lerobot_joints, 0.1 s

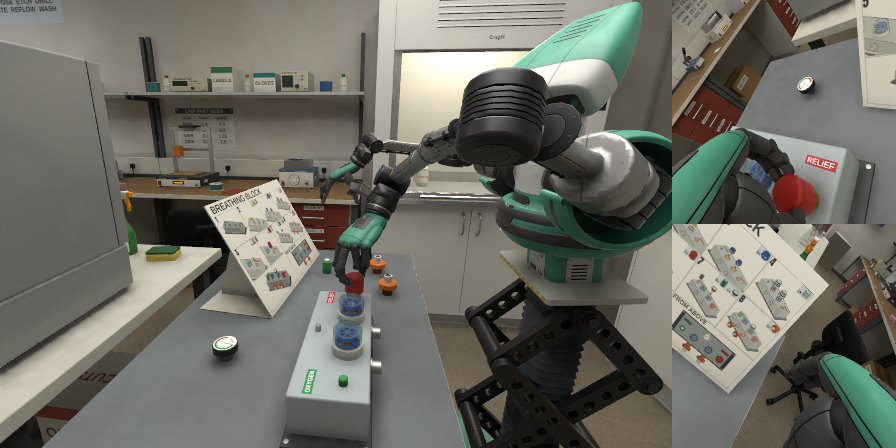R joints 98 74 -85 105 -107 65 -146, 544 -337 193, 0 0 -100, 100 0 0, 96, tips 15 -12 123, 21 106 124, 4 106 125, -13 107 122, -28 104 102. L joints 122 30 -120 114 77 -90 129, 466 134 131, -3 2 -100, -65 -76 0, 34, tips 16 -21 124, 24 -69 125, 6 -71 125, -10 -43 56, -22 -42 51. Torso joints 271. Base. Camera 433 799 438, 10 -95 -28, -99 -11 1
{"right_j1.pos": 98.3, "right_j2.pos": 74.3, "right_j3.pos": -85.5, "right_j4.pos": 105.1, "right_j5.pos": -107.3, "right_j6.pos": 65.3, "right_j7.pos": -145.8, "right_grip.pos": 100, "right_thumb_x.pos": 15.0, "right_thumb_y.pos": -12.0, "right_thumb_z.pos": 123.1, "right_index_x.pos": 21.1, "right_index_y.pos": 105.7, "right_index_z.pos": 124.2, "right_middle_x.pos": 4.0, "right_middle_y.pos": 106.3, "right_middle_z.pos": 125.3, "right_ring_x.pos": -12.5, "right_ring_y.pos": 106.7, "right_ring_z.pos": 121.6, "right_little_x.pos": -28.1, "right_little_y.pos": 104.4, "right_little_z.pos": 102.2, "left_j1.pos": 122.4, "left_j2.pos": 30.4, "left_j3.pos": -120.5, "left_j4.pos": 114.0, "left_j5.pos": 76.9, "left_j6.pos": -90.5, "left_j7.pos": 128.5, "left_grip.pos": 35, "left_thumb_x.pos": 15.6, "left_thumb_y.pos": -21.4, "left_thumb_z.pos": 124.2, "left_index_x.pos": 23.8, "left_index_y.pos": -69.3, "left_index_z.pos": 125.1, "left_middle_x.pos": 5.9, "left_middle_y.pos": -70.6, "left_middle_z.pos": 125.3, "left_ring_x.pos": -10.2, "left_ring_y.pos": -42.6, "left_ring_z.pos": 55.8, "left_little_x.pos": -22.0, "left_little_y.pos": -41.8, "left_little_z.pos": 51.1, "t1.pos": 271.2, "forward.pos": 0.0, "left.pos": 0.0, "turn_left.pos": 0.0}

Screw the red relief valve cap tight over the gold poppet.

{"right_j1.pos": 98.3, "right_j2.pos": 74.3, "right_j3.pos": -85.4, "right_j4.pos": 105.1, "right_j5.pos": -107.3, "right_j6.pos": 65.3, "right_j7.pos": -145.8, "right_grip.pos": 100, "right_thumb_x.pos": 14.9, "right_thumb_y.pos": -12.0, "right_thumb_z.pos": 123.1, "right_index_x.pos": 21.1, "right_index_y.pos": 105.6, "right_index_z.pos": 124.3, "right_middle_x.pos": 3.9, "right_middle_y.pos": 106.3, "right_middle_z.pos": 125.3, "right_ring_x.pos": -12.6, "right_ring_y.pos": 106.7, "right_ring_z.pos": 121.6, "right_little_x.pos": -28.2, "right_little_y.pos": 104.3, "right_little_z.pos": 102.2, "left_j1.pos": 121.9, "left_j2.pos": 30.1, "left_j3.pos": -121.0, "left_j4.pos": 113.9, "left_j5.pos": 76.3, "left_j6.pos": -89.9, "left_j7.pos": 129.0, "left_grip.pos": 20, "left_thumb_x.pos": 16.7, "left_thumb_y.pos": -44.2, "left_thumb_z.pos": 118.2, "left_index_x.pos": 22.5, "left_index_y.pos": -59.8, "left_index_z.pos": 122.9, "left_middle_x.pos": 6.3, "left_middle_y.pos": -58.8, "left_middle_z.pos": 121.1, "left_ring_x.pos": -10.3, "left_ring_y.pos": -42.9, "left_ring_z.pos": 55.4, "left_little_x.pos": -21.6, "left_little_y.pos": -41.8, "left_little_z.pos": 51.1, "t1.pos": 270.9, "forward.pos": -0.1, "left.pos": 0.1, "turn_left.pos": 0.0}
